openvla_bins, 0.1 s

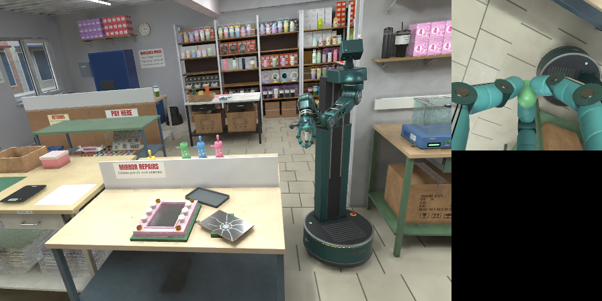R 430 -28 1514, 8 94 34, 20 -35 91, 9, tips 0 -12 151, 11 6 151, -12 7 151. Base. Camera 827, -9 -93 -35

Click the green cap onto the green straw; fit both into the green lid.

128 128 128 128 128 128 66 128 128 128 128 128 128 128 128 127 103 128 137
